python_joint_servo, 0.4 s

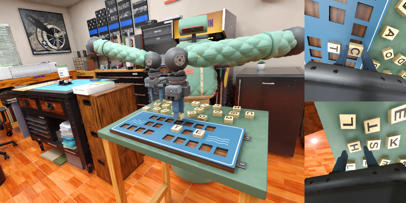R joints 127 54 -124 131 -77 74 -95, 580 -227 47, 1 0 -100, 28 96 0, 43. L joints 100 17 -96 87 99 -87 -43, 813 -91 56, 0 0 -100, -92 38 0, 35. Torso joints 508. Base. Camera 1390 -46 297, -92 -24 -30, -22 97 -10
right.servo_j([2.211, 0.938, -2.165, 2.283, -1.344, 1.296, -1.657])
right.gripper.move(0.043)
left.servo_j([1.748, 0.300, -1.674, 1.520, 1.730, -1.520, -0.755])
left.gripper.move(0.035)
torso.move(0.508)
base.move(0.000, 0.000, 0.000)

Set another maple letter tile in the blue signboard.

right.servo_j([2.211, 0.944, -2.165, 2.290, -1.341, 1.303, -1.687])
left.servo_j([1.746, 0.295, -1.674, 1.519, 1.729, -1.517, -0.750])
left.gripper.move(0.024)
base.move(0.000, 0.000, -0.001)
